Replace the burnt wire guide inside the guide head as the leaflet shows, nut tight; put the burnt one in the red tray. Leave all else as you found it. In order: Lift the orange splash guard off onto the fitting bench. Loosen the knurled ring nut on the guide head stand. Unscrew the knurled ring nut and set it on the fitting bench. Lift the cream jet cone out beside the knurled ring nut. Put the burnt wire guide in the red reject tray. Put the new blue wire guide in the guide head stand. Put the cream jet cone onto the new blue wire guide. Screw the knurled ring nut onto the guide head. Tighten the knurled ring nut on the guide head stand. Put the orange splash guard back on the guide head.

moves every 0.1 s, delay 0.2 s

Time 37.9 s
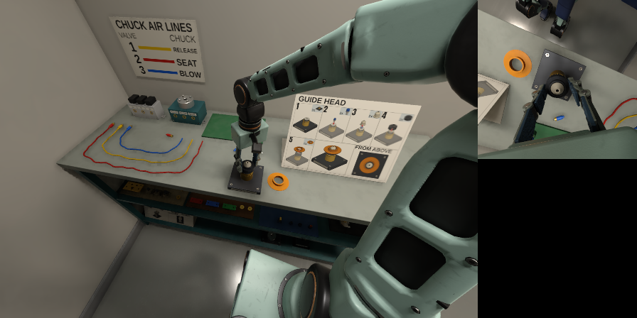C550 R508616345500600500410500456053e548504278

R499479500500553500500
R498473501500552500500
R488475508500553500500
R477482517500554500500
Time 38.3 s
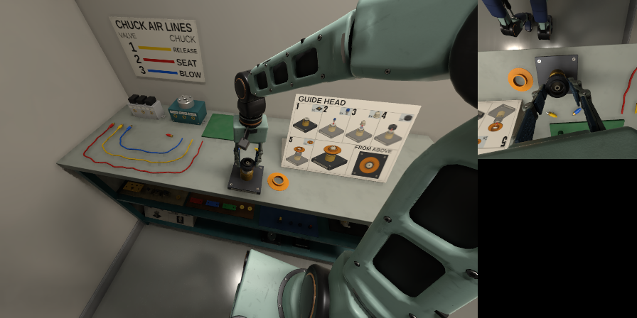C550 R508610345500600500402500519053e544502273

R468493524500553500500
R464501527500554501500
R463509527501554501500
R465516526501554501500
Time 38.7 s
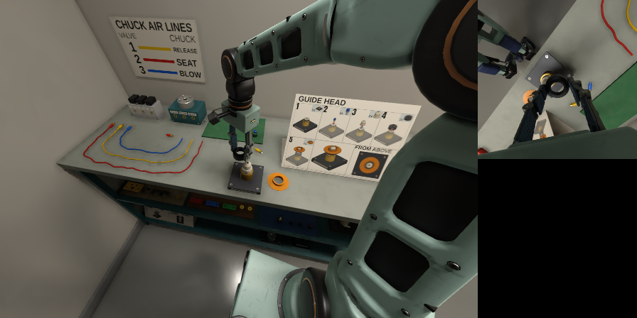C550 R500603352501600500438501578053e541504280

R468522524501554501500
R471528522501554501500
R477534517501553501500
R483539513501555500500
